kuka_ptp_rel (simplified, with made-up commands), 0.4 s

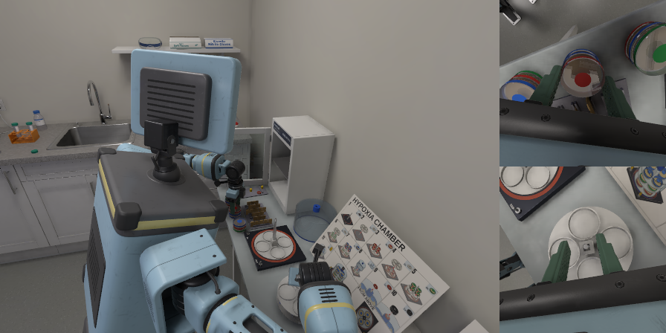R joints 106 79 -103 136 -107 45 12, 394 -238 115, 36 45 -81, 76 -65 -2, 37. L joints 77 55 -68 112 72 -93 3, 432 279 48, -1 1 -100, 77 63 0, 58. Torso joints 467. Base. Camera -72 -628 850, 47 74 -49, 85 -53 2

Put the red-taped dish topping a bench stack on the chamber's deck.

R: PTP_REL {A1 -0.01, A2 0.03, A3 -0.01, A4 -0.06, A5 0.08, A6 -0.05, A7 -0.12}
L: PTP_REL {A1 1.86, A2 -1.84, A3 0.69, A4 -0.15, A5 1.22, A6 -2.43, A7 1.30}
L: GRIP(53.3)
